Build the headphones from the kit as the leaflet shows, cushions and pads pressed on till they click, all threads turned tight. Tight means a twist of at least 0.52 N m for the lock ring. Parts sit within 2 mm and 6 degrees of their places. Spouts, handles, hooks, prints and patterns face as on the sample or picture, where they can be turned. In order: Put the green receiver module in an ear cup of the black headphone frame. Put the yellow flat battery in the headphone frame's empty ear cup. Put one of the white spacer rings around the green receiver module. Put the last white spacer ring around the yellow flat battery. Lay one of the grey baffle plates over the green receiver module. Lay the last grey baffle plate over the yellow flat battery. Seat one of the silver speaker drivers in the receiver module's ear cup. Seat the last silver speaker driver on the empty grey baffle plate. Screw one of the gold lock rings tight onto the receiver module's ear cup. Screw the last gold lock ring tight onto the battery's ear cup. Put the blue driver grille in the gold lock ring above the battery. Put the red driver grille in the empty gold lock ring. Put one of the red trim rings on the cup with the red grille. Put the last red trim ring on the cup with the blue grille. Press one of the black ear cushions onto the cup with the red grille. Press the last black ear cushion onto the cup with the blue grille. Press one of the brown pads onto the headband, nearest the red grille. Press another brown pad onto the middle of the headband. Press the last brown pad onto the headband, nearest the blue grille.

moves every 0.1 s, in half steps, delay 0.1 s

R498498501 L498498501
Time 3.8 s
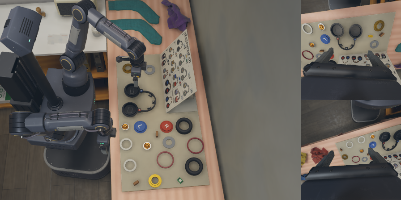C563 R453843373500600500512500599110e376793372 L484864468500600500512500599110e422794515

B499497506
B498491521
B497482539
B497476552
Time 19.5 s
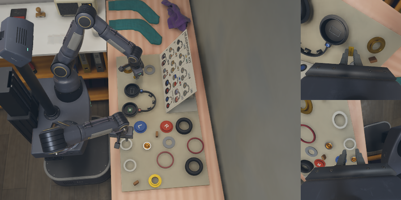C563 R466893391500600500400500507028e407797356 L480911493501600500478500598015e423803514

L486490466500608500500
L486492465500610500500
L488492466500608500500
L488492466500608500500
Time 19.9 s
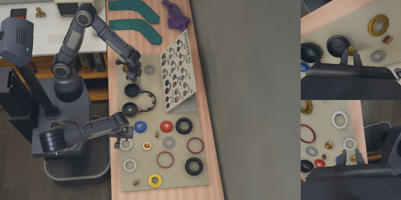C563 R466893391500600500400500507028e407797356 L478910486501600500555500583015e423803517

L486490466500608500500
L486492466500608500500
L486496466500604500500
L490508474500582500500
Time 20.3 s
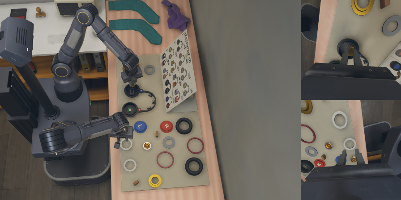C563 R466893391500600500400500507028e407797356 L475908479500600500598500520015e424805519

L493520483500556500500
L495518491500530500500
hold
hold
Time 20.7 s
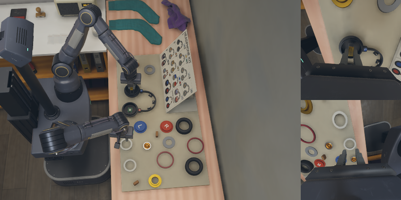C563 R466893391500600500400500507028e407797356 L474911476500600500600500493015e427807519

hold
L498514501503500497500
L498528499507498496500
L498536499508498498500e528514490
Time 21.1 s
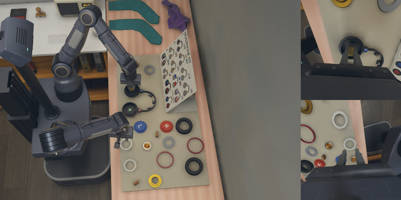C563 R466893391500600500400500507028e407797356 L474914476502600502600499494015e429807517

L498534501
L498526501
L498518501
L498508501
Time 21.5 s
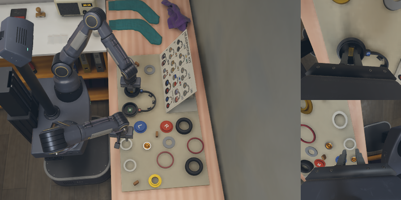C563 R466893391500600500400500507028e407797356 L474920476502600504600498494015e433810517

hold
L498502501
hold
L498502501500500500510
L498502501500500500508
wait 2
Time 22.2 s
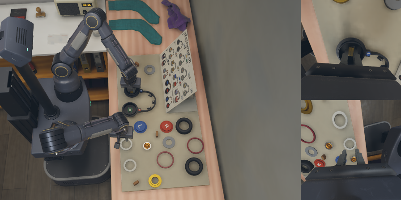C563 R466893391500600500400500507028e407797356 L475920476502600504600498494024e433810517

R499502502500500500487 L498496501
R499520504 L498476501
R502542508 L498454501
R505570511 L494430510
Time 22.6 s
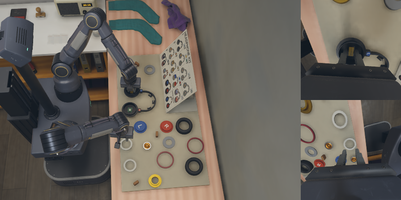C563 R467896392500600500400500507019e411798356 L474918476502600504600499494023e430808517

R506586513 L490418524
R504580513 L479424552498500501500
R503554510 L468444580
R500530506 L460460601498500501500
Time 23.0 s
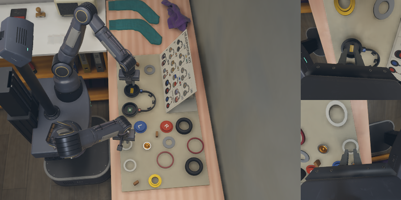C563 R468912394499600500400499507015e424804354 L472903484502600503600499494023e415801523

L458472608498500501500
R500498500 L456478610496500501500
L458478608
L458478608499500502500
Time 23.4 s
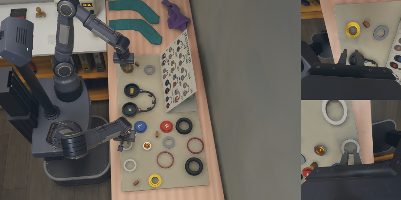C563 R468914395500600500400500507015e425804354 L463897507501600501600499494023e396797525

L462480600499500502500
L468484580
L476488555
L487492529
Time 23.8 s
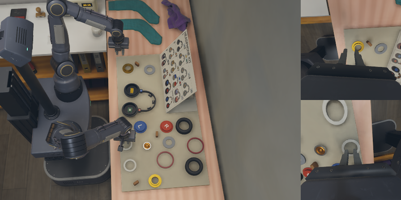C563 R468914395500600500400500507015e425804354 L456893526500600500600500494023e387795523

L496498509
L498500501
hold
hold
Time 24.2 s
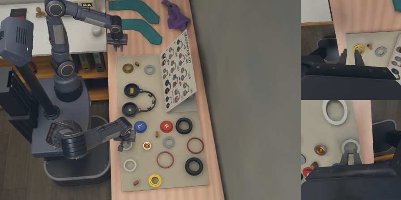C563 R468914395500600500400500507015e425804354 L455893528500600500600500494023e387795523

hold
R498514499502502499500
R498528499
R498530499500500500500
R498524499
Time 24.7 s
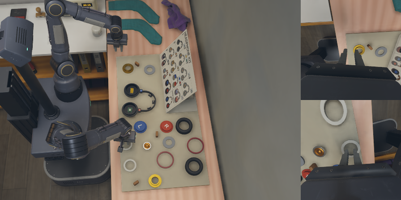C563 R468918395500600500400500508015e429806354 L455893528500600500600500494023e387795523

R498516499
R500508500500500500515
hold
R498500499
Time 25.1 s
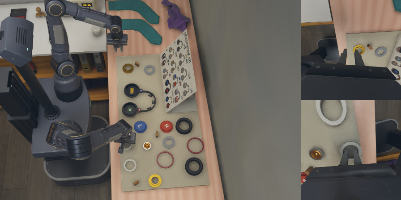C563 R468921395500600500400500508015e431807354 L455893528500600500600500494023e387795523

hold
hold
hold
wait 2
R499476502e484496494
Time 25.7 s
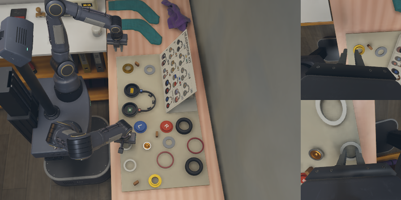C563 R468921394500600500400500508027e430807354 L455893528500600500600500494023e387795523

R499456511e472486497
R502456537501500496500e487486512
R505466569500500494500e511492526
R507476600500500492500e539502541
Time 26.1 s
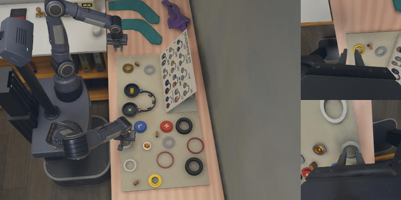C563 R469914400501600500400501508027e428805356 L455892528500600500600500494023e387795523

R508482618500500492500
R508486623499500490500
R508486624499498490500
R508486616500498492500
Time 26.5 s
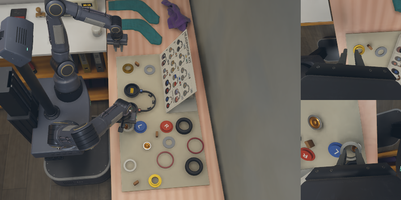C563 R471910424508600499401508508027e439806370 L455893528500600500600500494023e387795523

R507490606502500491500
R503500578
R502508545501500496500
R500508516
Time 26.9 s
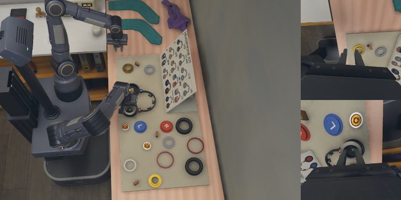C563 R473909444513599499401513507027e446809382 L455893529500600500600500494023e387795523

hold
hold
hold
R499498498
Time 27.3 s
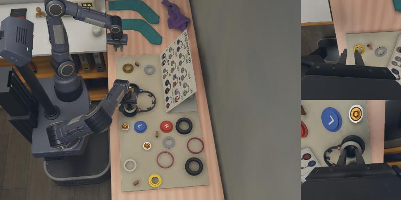C563 R473910445513599499401513507027e446809383 L455893528500600500600500494023e387795523

hold
R499498498
R499498496
hold
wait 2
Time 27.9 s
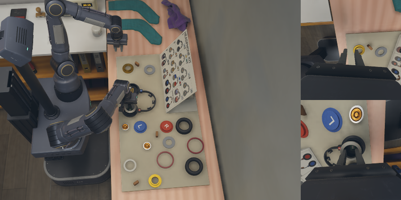C563 R473910445513599499401513507027e446809383 L455893528500600500600500494023e387795523

R498508501
R498514501499500498500
R498514501
R496508501
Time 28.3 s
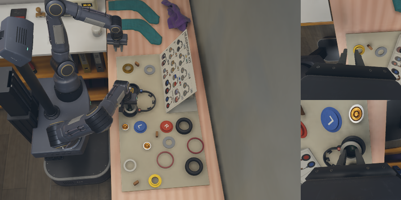C563 R473912445514599499401514507027e447810384 L455893528500600500600500494023e387795523

R492504500
R487502499
R489504499499500504500
R496508499501500510500
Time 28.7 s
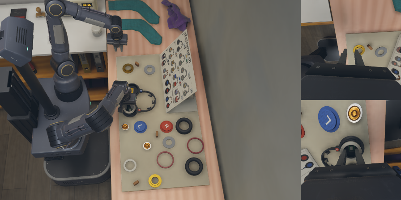C563 R471913446513599499401513507027e447810384 L455893528500600500600500494023e387795523

R499512498501500518500
R501512498502500520500
R502516499502500514500
R501518498e518522497
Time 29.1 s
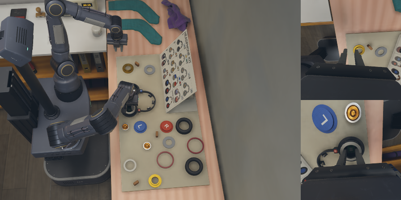C563 R472917445501600500400501507027e452815383 L455893528500600500600500494023e387795523

R499520498
R499520498500500500500
hold
hold
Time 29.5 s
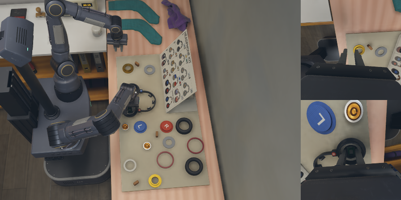C563 R472920445500600500400500507027e454817383 L455893528500600500600500494023e387795523

hold
hold
R499496498500500500495
hold
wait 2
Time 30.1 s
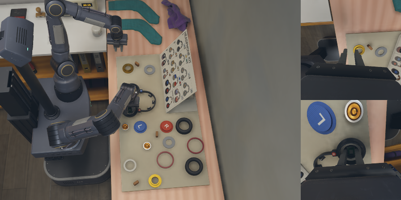C563 R472920445500600500400500507022e454817383 L455893528500600500600500494023e387795523

hold
hold
R498476499
R498454492
R500450469
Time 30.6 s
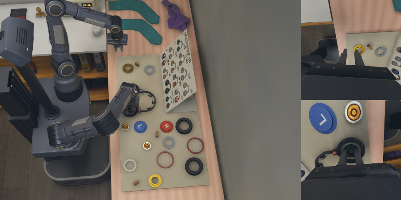C563 R472915445500600500400500507022e452815382 L455893528500600500600500494023e387795523

R500462440500500500492
R503482408
R503498387
R503506372
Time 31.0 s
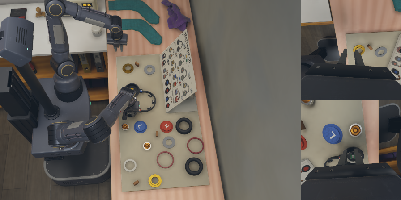C563 R473911427500600500400500507015e443810368 L455893528500600500600500494023e387795523

R503506372
R503506372
R503506372e442490442
R503506370e444492447
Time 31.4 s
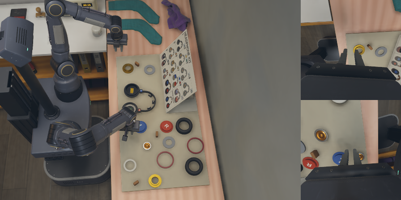C563 R473912400500600500400500507014e430807355 L455893528500600500600500494023e387795523

R504504374
R504504374
R502506383
R502504404
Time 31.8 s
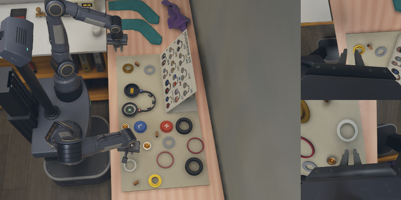C563 R474914374500600500400500507014e419805348 L455893528500600500600500494023e387795523

R502502433
R500500465
R499500488
hold
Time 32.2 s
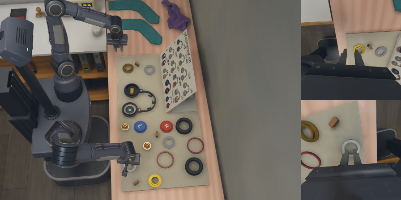C563 R474914365500600500400500507014e417805346 L455893528500600500600500494023e387795523

hold
L498498501
hold
R499498502
hold
R499500502
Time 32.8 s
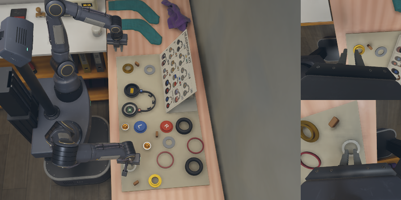C563 R474914365500600500400500507014e417805346 L455892528500600500600500494023e387795523

hold
hold
hold
R498512501
R498526501500502500500
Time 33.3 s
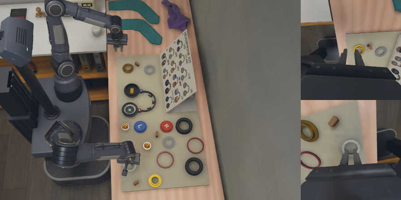C563 R475914365500600500400500507014e418806346 L455892528500600500600500494023e387795523

R498530501
R498524501
R498514499
R498508501500500500516
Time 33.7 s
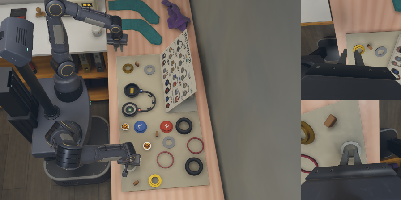C563 R474920365500600500400500508014e421808345 L455892528500600500600500494023e387795523

hold
hold
hold
hold
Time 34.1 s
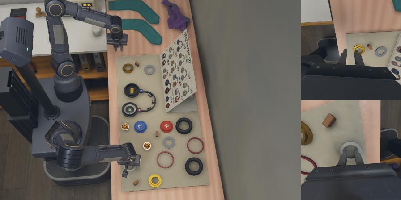C563 R474921366500600500400500508027e422808344 L455892528500600500600500494023e387795523

hold
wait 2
R499484511
R497470528499500498500
R497470563501498496500
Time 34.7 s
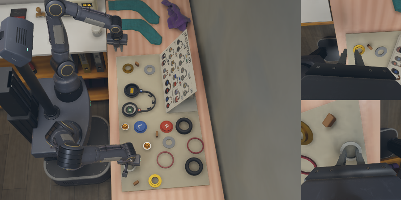C563 R474919367500600500400500508027e421807346 L455892528500600500600500494023e387795523

R498480596
R499484621501500496500e535502528
R497484630499500496500
R496482632499500496500
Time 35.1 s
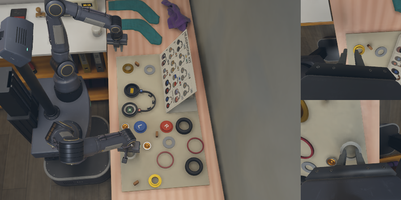C563 R475915388503600500400503508027e427806352 L455893528500600500600500494023e387795523

R498482632501500496500
R497482630501500496500
R497482630501500496500
R499484629501500496500
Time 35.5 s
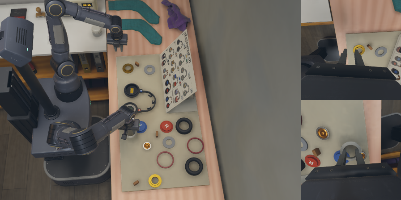C563 R474911416506600499400506507027e438807365 L455892528500600500600500494023e387795523

R499484629501500496500e552516575
R497482630500498494500e546520583
R497482628500498494500
R497482628501500496500
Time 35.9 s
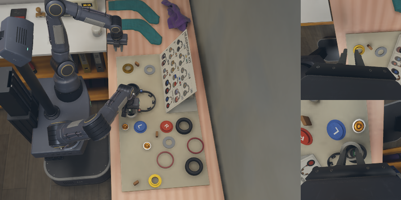C563 R475908444510600499401510507027e448811382 L455893528500600500600500494023e387795523

R498484627501500496500
R497488615501500496500
R497496599503500495500
R498516565
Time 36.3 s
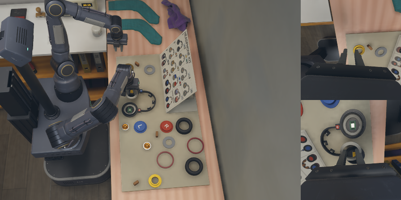C563 R475905470512599498401512507027e452816402 L455893529500600500600500494023e387795523

R499534532
R500526508
hold
hold
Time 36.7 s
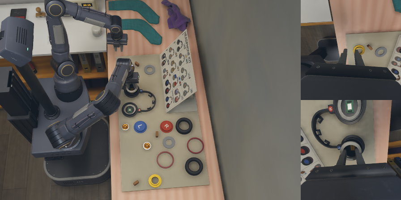C563 R475910477513599499401513507027e453819407 L455893529500600500600500494023e387795523

hold
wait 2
R499498496
hold
hold
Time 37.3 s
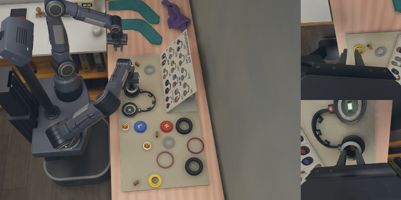C563 R475910476513599500401513507027e453819407 L455893529500600500600500494023e387795523

hold
R497508497498500499500
R497516497
R498514499
R498508499
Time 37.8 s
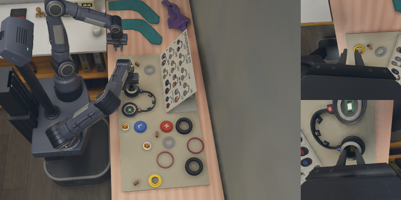C563 R475913476514599498401514507027e453819408 L455893529500600500600500494023e387795523

R493504498
R489502499e506504498
R491504498501498504500
R495508497501498510500
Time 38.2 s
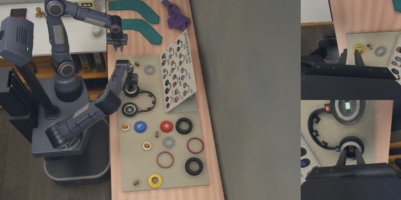C563 R473914476513599499401513506027e455820408 L455892529500600500600500494023e387795523

R499512498501500518500
R499516498502500522500
R501520498502500516500
R501518498
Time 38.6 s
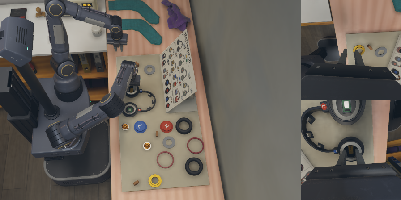C563 R474917476500600499400500506027e459825407 L455893529500600500600500494023e387795523

R499520498
R499518498
R499512498
hold
